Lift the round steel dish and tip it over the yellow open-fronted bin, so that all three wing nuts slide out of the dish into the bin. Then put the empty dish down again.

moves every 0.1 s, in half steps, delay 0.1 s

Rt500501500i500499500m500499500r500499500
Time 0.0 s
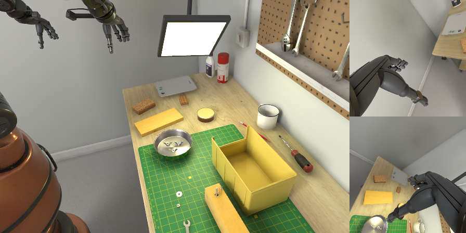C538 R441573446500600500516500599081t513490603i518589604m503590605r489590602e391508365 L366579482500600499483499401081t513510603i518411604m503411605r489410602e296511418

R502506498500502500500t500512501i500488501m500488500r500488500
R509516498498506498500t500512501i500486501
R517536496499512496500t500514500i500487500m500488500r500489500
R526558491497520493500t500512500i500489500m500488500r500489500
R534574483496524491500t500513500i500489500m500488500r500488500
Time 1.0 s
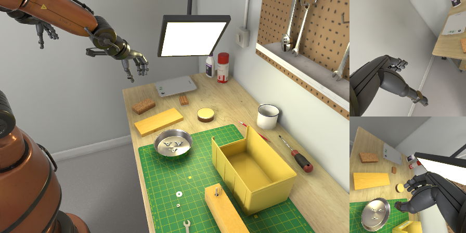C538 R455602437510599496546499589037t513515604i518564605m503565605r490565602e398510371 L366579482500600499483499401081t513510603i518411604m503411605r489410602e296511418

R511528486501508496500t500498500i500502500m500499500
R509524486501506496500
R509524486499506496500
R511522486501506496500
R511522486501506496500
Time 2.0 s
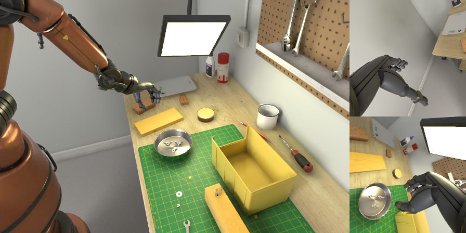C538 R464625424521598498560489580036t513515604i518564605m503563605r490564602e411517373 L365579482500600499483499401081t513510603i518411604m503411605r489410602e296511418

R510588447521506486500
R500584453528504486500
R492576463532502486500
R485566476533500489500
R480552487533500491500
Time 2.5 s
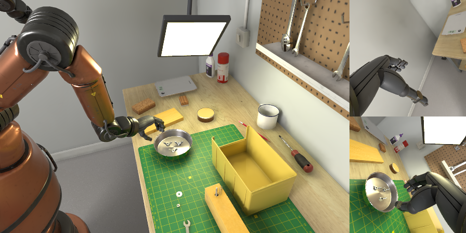C538 R465648412532593521561463570036t513515604i518564605m503563605r490564602e433538364 L366579482500600499483499401081t513510603i518411604m503411605r489410602e296511418

R480536498528500494500
R485522503517500496500
R491510502509502498500
R496504501
R500500500502500500500
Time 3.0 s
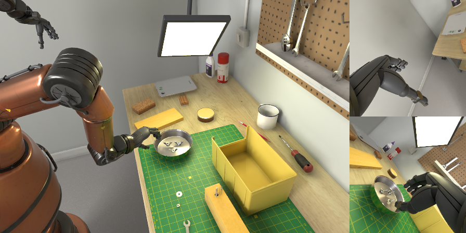C538 R461655413536586537559448562036t513515604i518564605m503563605r490564602e441556357 L366579482500600499483499401081t513510603i518411604m503411605r489410602e296511418

R500500500
hold
R500504502t500505500i500495500m500495500r500495500
R501516504
R505530507i500495500m500495500r500495500
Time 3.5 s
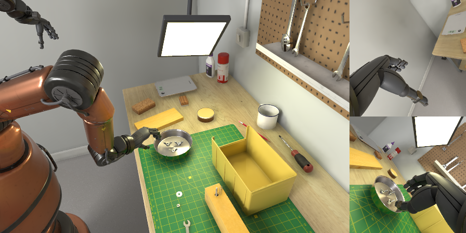C538 R461656413536586538559448562031t513517604i518561605m503561605r490561602e441557357 L366579482500600499483499401081t513510603i518411604m503411605r489410602e296511418

R510544510t500503500i500495500m500495500r500494500e515548499
R510552510t500503500i500495500m500495500r500494500e515556499
R510554510t500503500i500495500m500495500r500494500e514556503
R512552513t500503500i500495500m500495500r500494500e511556505
R510548512t500504500i500495500m500495500r500494500e509550506
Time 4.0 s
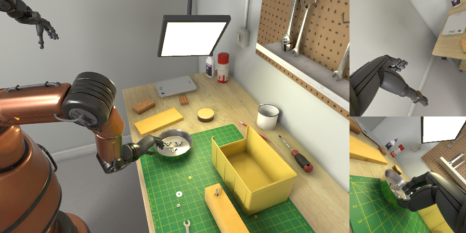C538 R464669416536586538559448562019t513522604i518554605m503553605r490553602e445570357 L366579482500600499483499401081t513510603i518411604m503411605r489410602e296512418

R508540510t500504500i500495500m500495500r500494500
R507526506t500504500i500495500m500495500r500494500
R503514503t500504500i500495500m500495500r500494500
Rt500504500i500494500m500495500r500499499
Rt500504500i500494500m500495500r500500499
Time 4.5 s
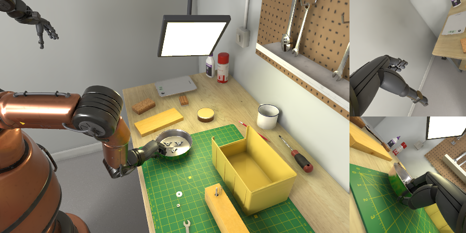C538 R466677418536585538559448562006t513528604i518547606m503546606r489545603e447580359 L366579482500600499483499401081t513510603i518411604m503411605r489410602e296511418

Rt499504500i500499499
Rt499504500i500499499m500499499
Rt500501500i500497499m500498499
Rt501512496i499489496m500495498r500498499
Rt503523489i498483492m501492496r501497499
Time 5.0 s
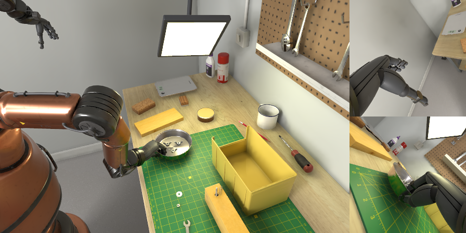C538 R466677418536586537559448561000t513531605i518544606m503543605r489546602e447580359 L366579482500600499483499401081t513510603i518411604m503411605r489410602e296511418

Rt505532481i497479489m501490494r501496498
R498498500t504531482
R498490500500500498500
R500476498504502493500t504530483
R501460496508504483500
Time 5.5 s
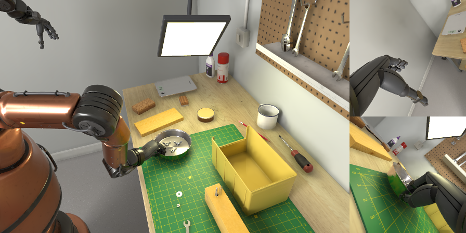C538 R466676418537585537559448561000t513532604i519542606m505542605r490544601e447579359 L366579482500600499483499401081t513510603i518411604m503411605r489410602e296512418

R506440493508504481500
R515418487508506483500
R523406478506508489500
R533404470503512495500
R543408460503518497500
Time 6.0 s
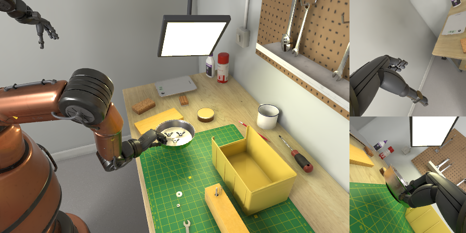C538 R470656414548578539556438555000t514532604i518542605m505541605r490545602e444568356 L366579482500600499483499401081t513510603i518411604m503411605r489410602e296511418

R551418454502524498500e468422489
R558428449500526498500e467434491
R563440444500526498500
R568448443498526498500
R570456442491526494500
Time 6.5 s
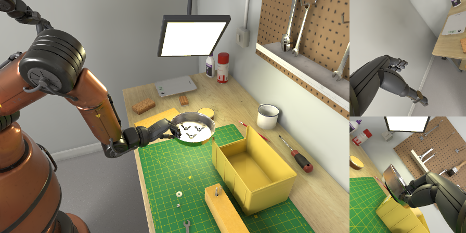C538 R486637400556578527567438541000t514531604i518542605m505541605r490545601e436546354 L366579482500600499483499401081t513510603i518411604m503411605r489410602e296511418

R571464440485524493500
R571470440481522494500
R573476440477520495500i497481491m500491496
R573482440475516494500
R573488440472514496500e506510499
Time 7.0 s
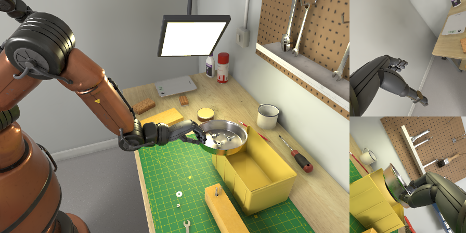C538 R507630383562579501573442537000t514531604i518542606m507541605r490545602e432539357 L366579482500600499483499401081t513510603i518411604m503411605r489410602e296511418

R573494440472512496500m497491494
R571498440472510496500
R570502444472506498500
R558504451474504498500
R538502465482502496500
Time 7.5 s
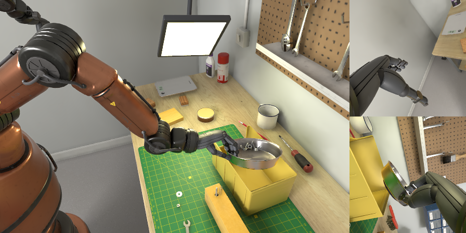C538 R527630366562575475576453545000t513531604i518541605m507541605r490546602e435544357 L366579482500600499483499401081t513510603i518411604m503411605r489410602e296511418

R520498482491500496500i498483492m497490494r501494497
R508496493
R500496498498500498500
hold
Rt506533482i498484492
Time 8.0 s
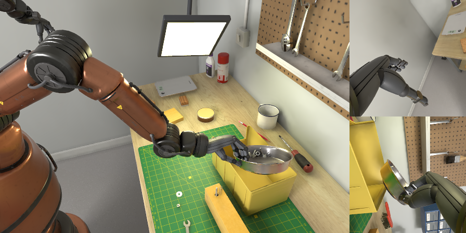C538 R531631362562572469576456548000t513531604i517540605m506542606r490547602e437547358 L366579482500600499483499401081t513510603i518411604m503411605r489410602e296511418

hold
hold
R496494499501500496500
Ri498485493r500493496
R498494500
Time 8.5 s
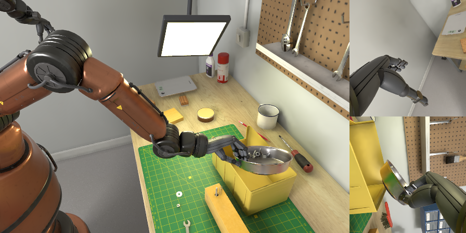C538 R531631362562572469575455548000t513531604i518540605m506542606r490547602e437547358 L366579482500600499483499401081t513510603i518411604m503411605r489410602e296511418

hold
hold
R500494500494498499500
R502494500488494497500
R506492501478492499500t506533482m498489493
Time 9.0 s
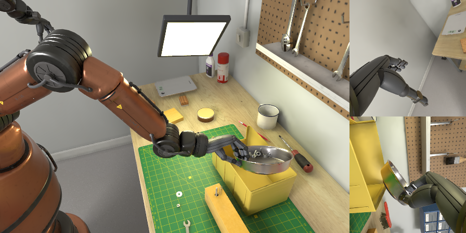C538 R531630362563571468575457550000t513531604i517541605m506542606r490547602e437547358 L366579482500600499483499401081t513510603i518411604m503411605r489410602e296511418

R507490504469490501500
R509488504465488501500
R509488506463488500500m500490494
R508490508464490498500
R508490510464492496500t507533482m501492496
